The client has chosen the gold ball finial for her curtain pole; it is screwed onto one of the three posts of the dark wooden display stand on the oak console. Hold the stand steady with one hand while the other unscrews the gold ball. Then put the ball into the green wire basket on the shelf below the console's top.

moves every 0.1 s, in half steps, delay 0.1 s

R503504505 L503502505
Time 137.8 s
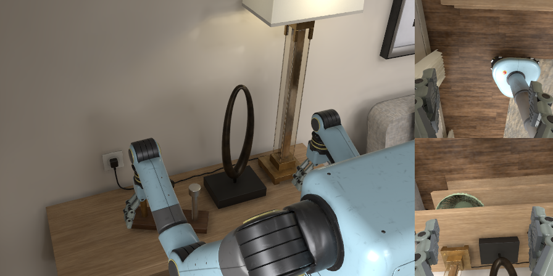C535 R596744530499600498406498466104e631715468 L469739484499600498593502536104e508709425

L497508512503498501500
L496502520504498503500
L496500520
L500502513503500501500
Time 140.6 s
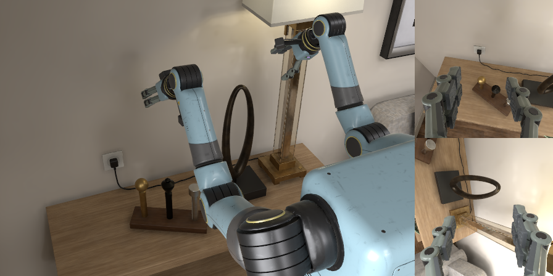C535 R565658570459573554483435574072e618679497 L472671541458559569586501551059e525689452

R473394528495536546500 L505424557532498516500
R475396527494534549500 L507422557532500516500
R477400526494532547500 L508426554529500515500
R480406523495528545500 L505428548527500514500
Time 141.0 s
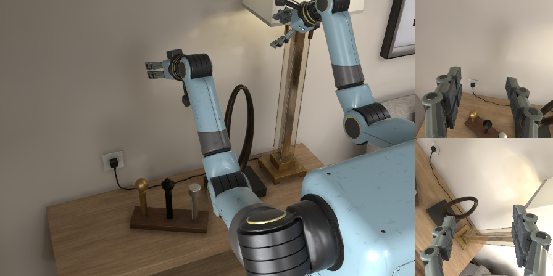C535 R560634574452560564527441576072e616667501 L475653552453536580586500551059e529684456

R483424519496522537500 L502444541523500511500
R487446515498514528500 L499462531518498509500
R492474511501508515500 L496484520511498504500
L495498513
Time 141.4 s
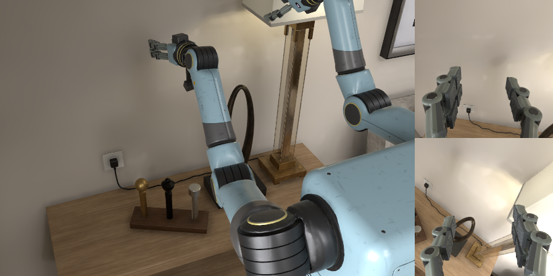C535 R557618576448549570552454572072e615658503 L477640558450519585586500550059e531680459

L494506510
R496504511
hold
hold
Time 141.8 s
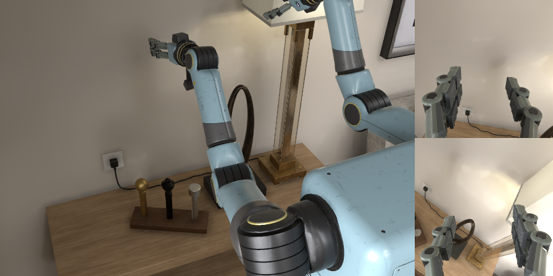C535 R557618576448548570553454571072e615658503 L477640558451519585586499550059e531680459

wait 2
R498508510 L493508512
R497510512
R494510516 L492510515
R496508515
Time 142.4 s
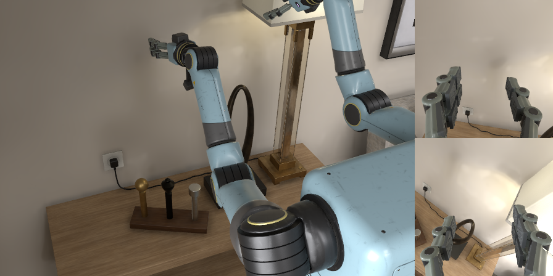C535 R557618577448548570553454571072e615658503 L477640559451518585587499550059e531680459

hold
hold
hold
R497510508 L494510510
R496516511e440504467 L494516510e451538477
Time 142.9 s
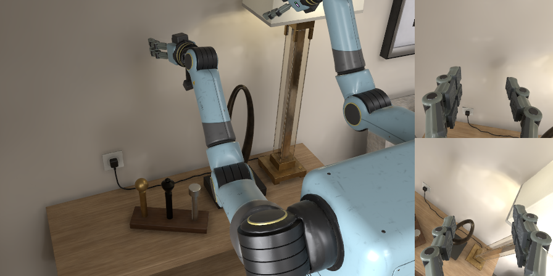C535 R557618577448548570553454571072e615658503 L477641559451518585586499550059e531680459

R496524511e440512467 L494526510e451548477
R498532510e440520467 L494534510e451556477
R497538508e440526467 L494538510e451560477
R497546508e440534467 L494546510e453566476
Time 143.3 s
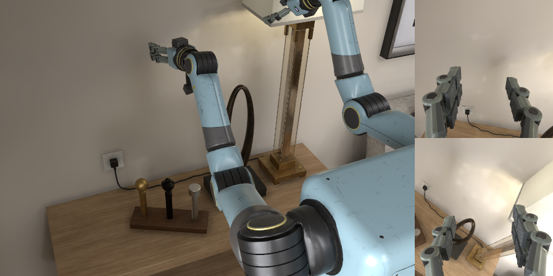C535 R557622577448548570553454571072e615661503 L477645559451519585587499550059e531683459

R497550508e439538465 L494552510e455572475
R498554510e441542464 L494556510e455574475
R498550510e442538466 L495550509e455570475
R497544508e440532467 L495544509e456566477
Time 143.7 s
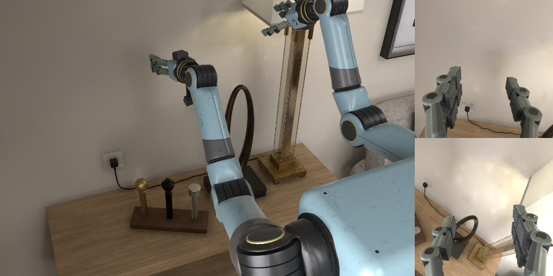C535 R557632577448548570553454571072e615671503 L477654559451519585586499550059e531693458

R497544508e440532467 L495544509e454566478
R497546508e441534468 L495546509e454568478
R497548508e443534467 L494548510e454568478
R497544508e443532467 L494546510e454566478
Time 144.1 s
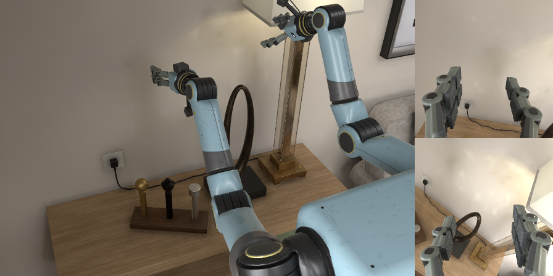C535 R557641577448548570553454571072e615680502 L477663559451519585586499550059e531702458

R497546508e443532467 L495546509e456566477
R497542508e443530469 L495542509e457564478
R498544510e443532469 L495544509e455566479
R498548510e443536469 L495550509e457570478
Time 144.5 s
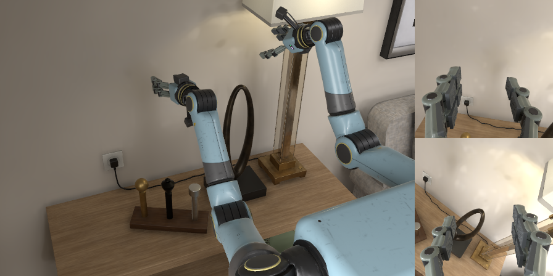C535 R557650577448548570553454571072e615689502 L477672559451519585586499550059e531710458

R497548508e443536469 L495550509e457570478
R497548508e443536469 L495548509e457568478
R499546507e443534469 L494546507e457566478
R499546507e443532469 L494546507e457566478
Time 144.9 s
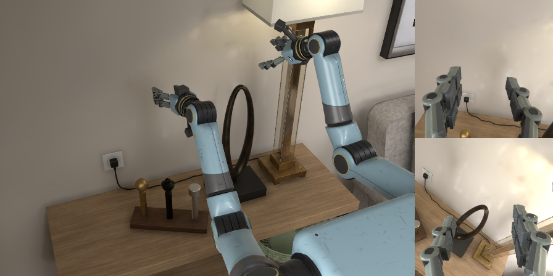C535 R557659577448548570553454571072e614698503 L477681559451519585586499550059e530720459

R497544508e444532471 L495546509e457564478
R498544510e444530471 L495546509e457564480
R498542510e444530471 L495542509e457564480
R499546507e444532471 L495544509e457566480
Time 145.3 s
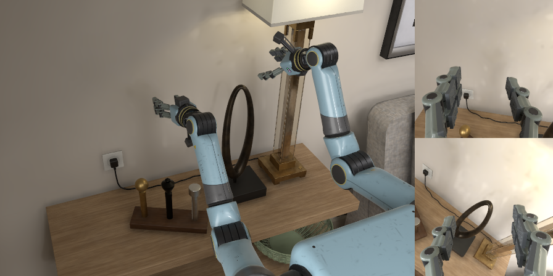C535 R557668577448548570553454571072e614707503 L477690559451519585586499550059e530729459

R499548507e444536471 L495548509e457568480
R497548508e444536471 L494550507e457568480
R497546508e445532473 L494548507e457566480
R499544507e445532473 L497544508e458564482
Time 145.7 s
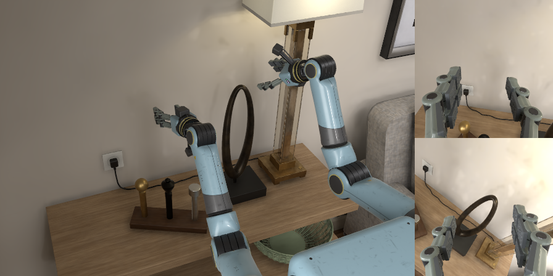C535 R557677577448548570553454571072e614717503 L477699560451519585586499550059e530739459

R499546507e445534473 L497546508e458566482
R499548507e445534473 L497548508e458566482
R499548507e445534473 L494548507e458566482
R499546507e446532475 L494546507e458564482
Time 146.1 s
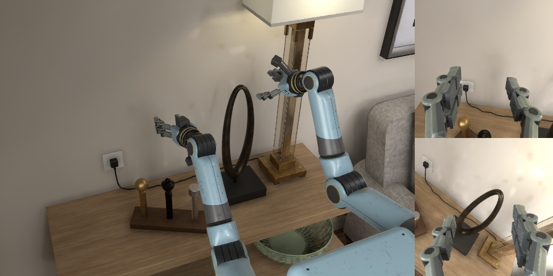C535 R557686577448548570553454571072e613726503 L477708560451519585586499550059e530748459

R499544507e446530475 L496544506e459564484
R499542507e446528475 L497542508e459562484
R499538507e446526475 L497538508e460560486
R499530507e447520477 L496530506e458554487
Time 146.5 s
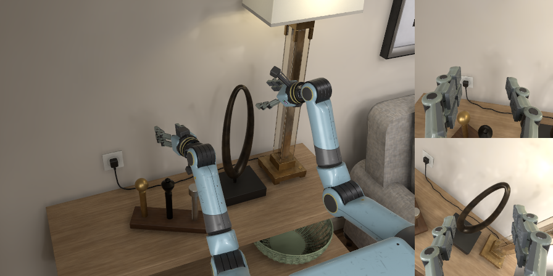C535 R557695577448549570553454571072e613735504 L477717559451519585586499550059e530758460

R499522507e447510477 L496524506e458546487
R498516505 L496514506500500500500
R498508505
hold
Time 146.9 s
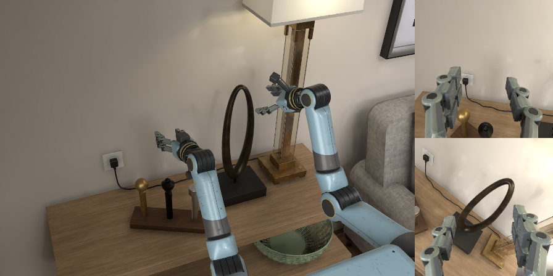C535 R557699577448548570553454571072e612740505 L476721560451519585587499550059e529763461

hold
L497508508
hold
R501508506 L497508508
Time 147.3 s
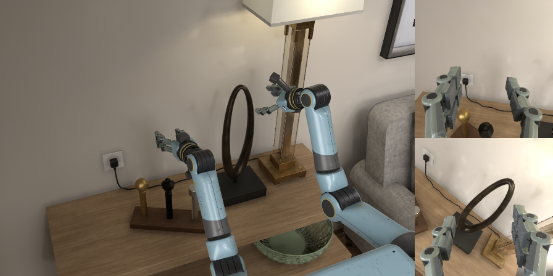C535 R557698577448548570553453571072e612740505 L476720559451519585587500550059e529763460

R499512507e450496473 L497514508e461526483
R500520509e450504473 L497522508e461536483
R498530510e448514474 L497530508e461544483
R499536507e448520474 L497536508e459552484
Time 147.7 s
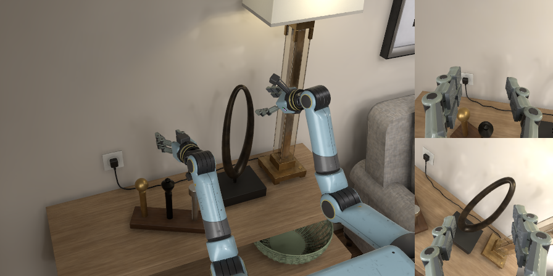C535 R557700577448548570553454571072e612742505 L477722559451519585587500550059e530765461

R499544507e446528475 L496542506e460558486
R497550508e446534475 L494550507e459564484
R497556508e446538475 L495556509e461568483
R499552507e447538477 L497554508e462566485
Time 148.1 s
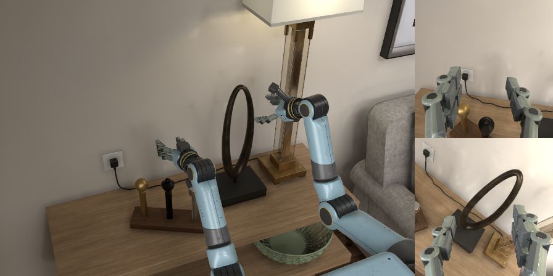C535 R557708578448549570553454571072e612750505 L477730560451519585587500550059e530773461

R499550507497500499500e447534477 L498550505e462564485
R499546507e447530477 L496546506499498498500e460562486
R499546507e447532477 L497546508e461562488
R499546507e447534477 L497546508e461562488
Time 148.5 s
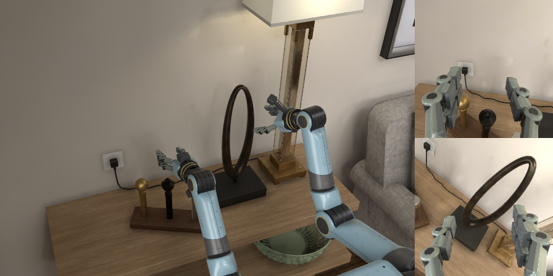C535 R557719578448549570553454571072e611761506 L476741560451519585586499550059e530784461

R499544507e447532477 L496546506e461562488
R499546507e447534477 L496546506e460564486
R499546507e448534478 L498546505e461562488
R500548509e448534478 L499548507e461564488
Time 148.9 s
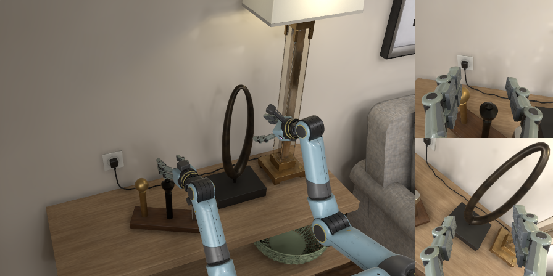C535 R557728578448549570553454571072e610770507 L476750560451519585586499550059e529794462

R499546507e446532479 L499546507e459562488
R499546507e446532479 L496546506e460562490
R499546507e446534479 L496548506e460562490
R499546507e446534479 L496548506e460562490
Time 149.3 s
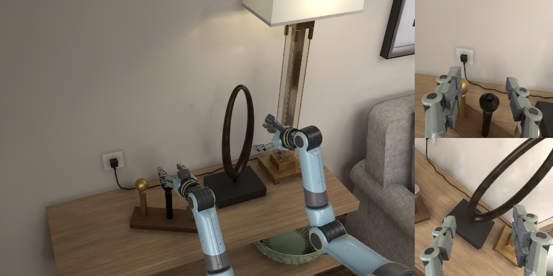C535 R556737578448550570553454572072e609780508 L476759560451519585586499550059e530804463

R499548507e446534479 L498548505e462564489
R499548507e446532479 L498546505e460562490
R501546506e447530481 L499546507498500501500e461560492
R501546506e447532481 L499546507e461560492
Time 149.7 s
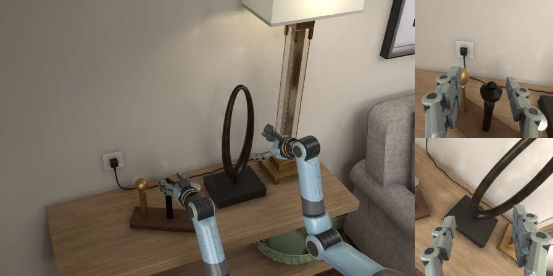C535 R556746578448550570553454572072e608791510 L476768560451519585586499550059e529815465

R499548507e446534479 L498550505e460564490
R499546507e445530482 L498546505e461562492
R501544506e445528482 L498544505e459560493
R501544506e445530482 L498544505e459560493
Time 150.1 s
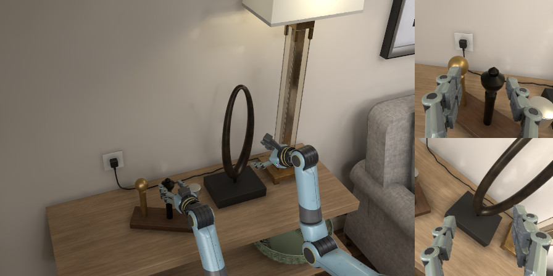C535 R556755578448549570553454572072e606801511 L476777560451520585587500550059e529825466

R499548507e444532480 L498548505e461562492
R499546507e445530482 L498548505e461560492
R501544506e445528482 L498544505e460560495
R500544504e443530483 L497544504e460560495
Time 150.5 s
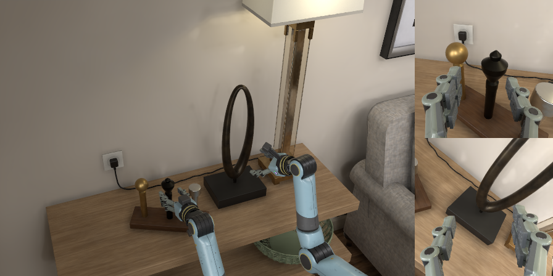C535 R556764578448550570553454572072e605811513 L476787560451520585587500550059e529836468

R500546504e443530483 L498546505e460560495
R501544506e443528483 L500544504e461558496
R503540505e443526483 L500540504e461558496
R501538506e444522484 L499536503e460554499
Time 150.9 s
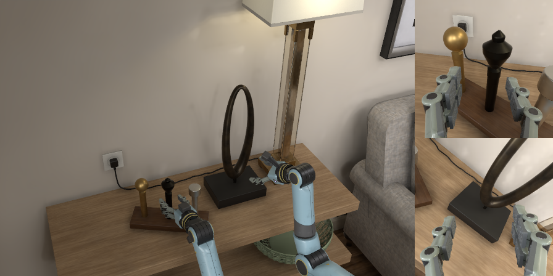C535 R556773578448549570553454572072e603821515 L476795560451520585586500550059e529846470

R500530504e444514484 L499530503502498499500e459550502
R502522504e445506482 L500522504e459540497
R502512504503500501500e449494477 L500512504e457526494
R502504504 L501504502500500500500
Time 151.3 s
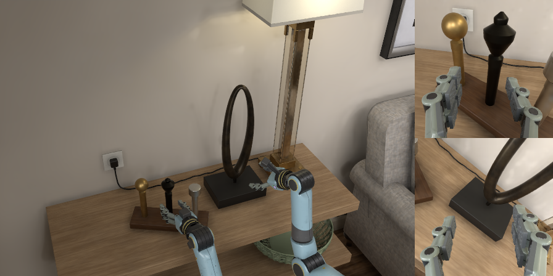C535 R556779578448549570553454572072e601828518 L476801560450519585586500551059e529854473

hold
hold
hold
L498508505
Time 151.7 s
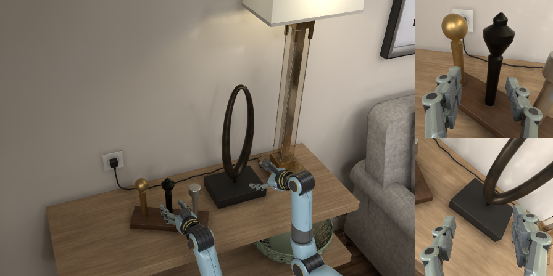C535 R556778577448548570553453571072e601829518 L477800560451519585586500550059e529854473

R499506507497500499500 L498508505
R494500510495498498500 L497512512501496497500
R481492511487498495500 L495518522501494497500
R462478514473498490500 L492526539501488497500
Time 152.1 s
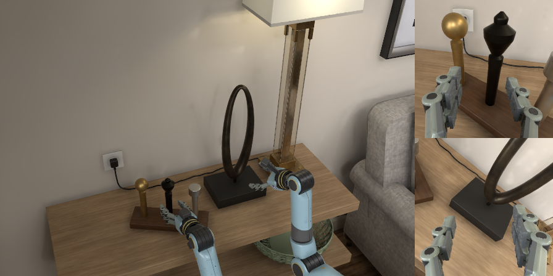C535 R556778578448550569552454572072e601827518 L476801560450519584586499551059e530854473

R447466510465500486500 L489534552503484496500
R450462502461502483500 L489534552502484499500
R454464491461504483500 L490532545501486502500
R462466485462504485500 L491526537501488502500
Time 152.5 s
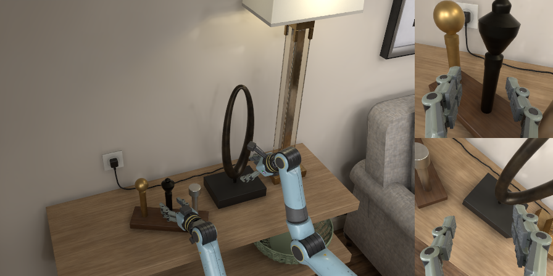C535 R546771579454570555549468581072e599803520 L474806569442519580581498559059e532852475

R472472478467506487500 L495524531501490502500
R483480477475506490500 L498518523499494503500
R490490485484504494500 L499512516499496503500
R497498495492502497500 L500508509
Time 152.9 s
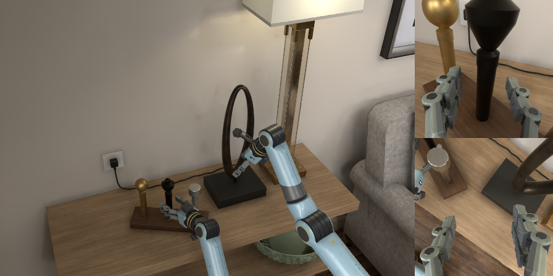C535 R540764574464586537550484585072e600775514 L473810575437517575576499564059e533850476

L501508506
hold
hold
R502504504
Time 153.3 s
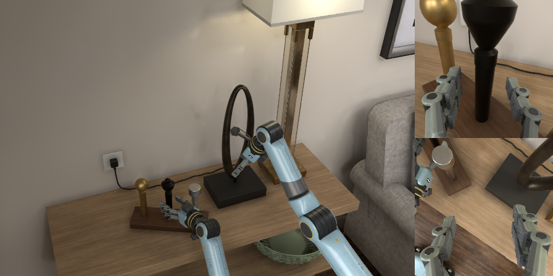C535 R539763573466587534550486585072e601769512 L474811575436516575576500565059e533850476

hold
R503504501
R504504498 L499506503
hold
L500506504
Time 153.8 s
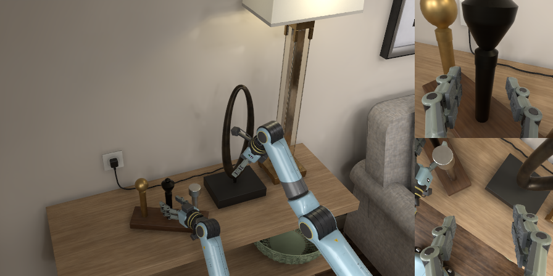C535 R540763572465587534550486585072e600770513 L473811575436516575576500565059e533850476

R502504504
hold
hold
L499504507
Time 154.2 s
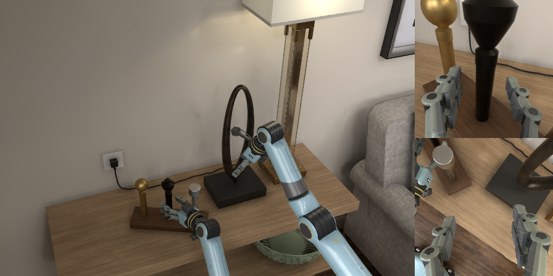C535 R540763572465587534550486585072e600770513 L474811575436516575576500565059e533850476

L500504509500498500460
L499504507500498500460
L500504504499500498460
L500504504499500498460
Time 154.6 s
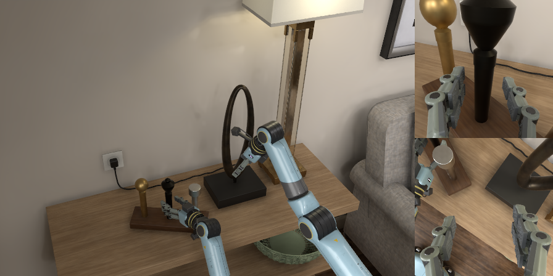C535 R540763572466587534550486585072e600770513 L474810576436516575576500565045e533850476

L498504505500500500462
hold
hold
hold
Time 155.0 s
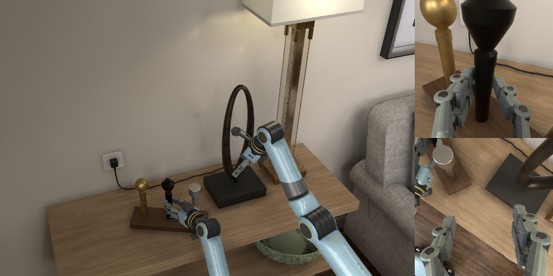C535 R540763572466587534550486585072e600770513 L474810575436516575576500565025e533850476

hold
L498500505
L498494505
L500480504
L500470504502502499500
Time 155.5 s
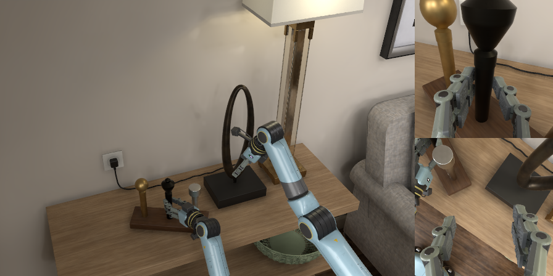C535 R540763572466587534550486585072e600770513 L474810575436517575576500565025e533850476

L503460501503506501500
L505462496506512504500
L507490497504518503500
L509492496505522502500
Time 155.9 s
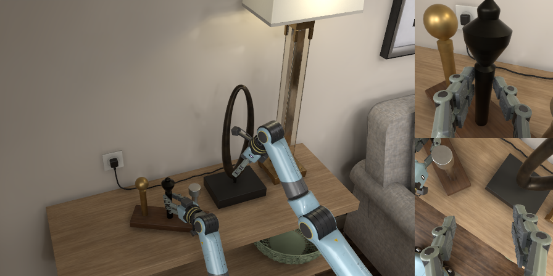C535 R540763572465587534550486585072e600770513 L474805575440519578579500561027e531847478

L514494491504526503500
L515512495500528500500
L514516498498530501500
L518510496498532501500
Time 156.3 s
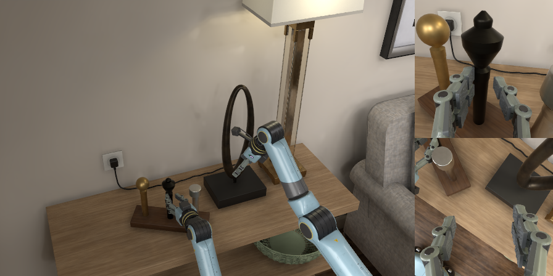C535 R540763572466587534550486585072e600770513 L477803573456516588589500545027e526851475

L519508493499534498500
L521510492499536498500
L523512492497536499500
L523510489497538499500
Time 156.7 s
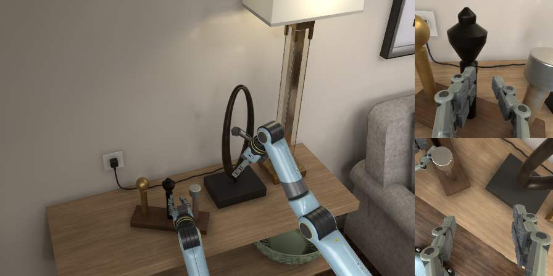C535 R540763572465587534550486585072e600770513 L481803570479516596598500521018e518854471

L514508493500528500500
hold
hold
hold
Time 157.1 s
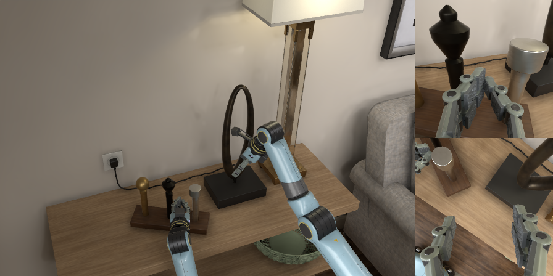C535 R540763572466587534550486585072e600770513 L485803568497516599600500503000e511855469

hold
R504504503 L504502503500498500500
L504504503500494500526
L497508504500488500500
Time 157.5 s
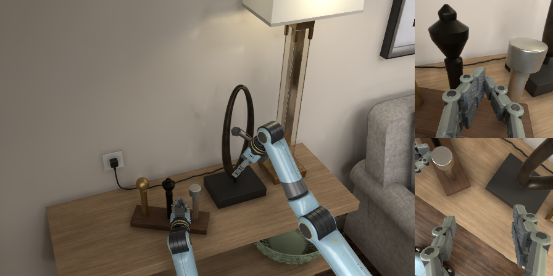C535 R540763572466587534550486585072e600771513 L485803568497516599600500503000e511855469

L488510503500482500540
L486512504500478500540
L485514505497474499534
L484514508499472498500
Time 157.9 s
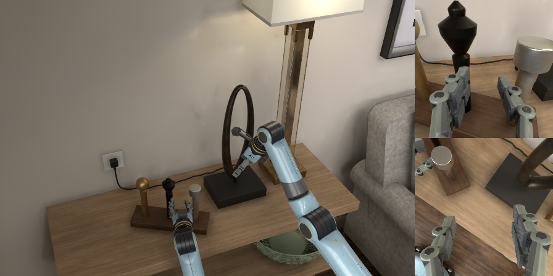C535 R540763572466587534550486585072e600771513 L483804568483516597599501517045e516857469

L482514509500472500500
L481516511500472500500
L480516514499472498500
L480516518499472498500
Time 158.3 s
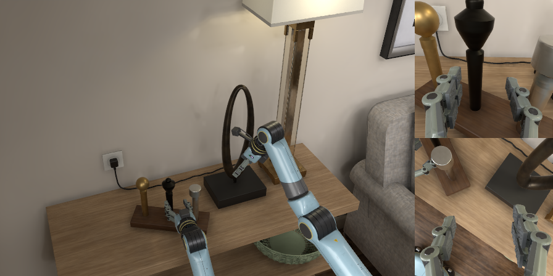C535 R540763572466587534550486585072e600771513 L479807569464516592593501536058e524857471

L480516523499472498500
L482516528500472500500
L486516531500474500500
L489516527499478498500
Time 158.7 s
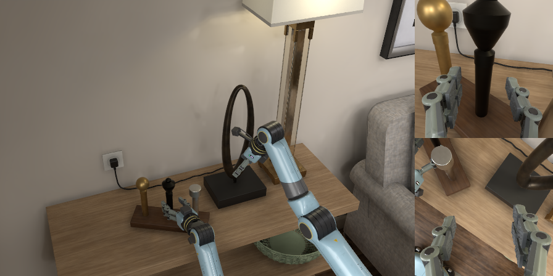C535 R540763572466587534550486585072e600771513 L476809573447516583584500554058e530854474

L491512522499484498500
hold
L496506506500496500500
hold
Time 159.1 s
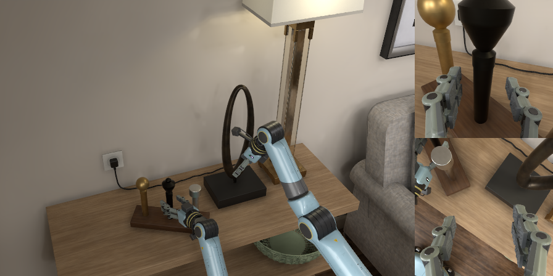C535 R540763572466587534550486585072e600771513 L474810576439517578579500561058e532850476

hold
hold
L498506505500500500460
L498508505500500500460
L498506505500500500460
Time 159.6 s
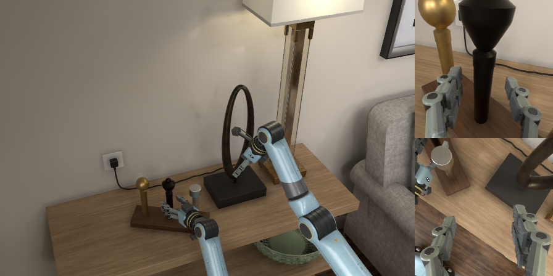C535 R540763572466587534550486585072e600771513 L474810576439516578579500562053e532850476

L498504505500500500460
L498504505499498498465
hold
L500504504500500500500
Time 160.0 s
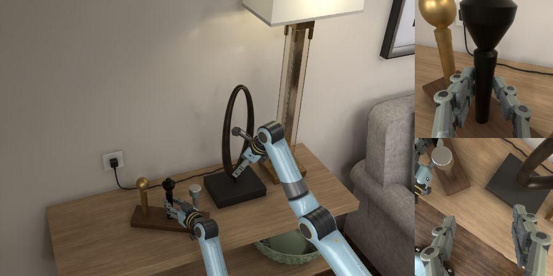C535 R540763572466587534550486585072e600771513 L474811576439517577579501562026e532850476

hold
hold
L500496504
L500488504
L500472504
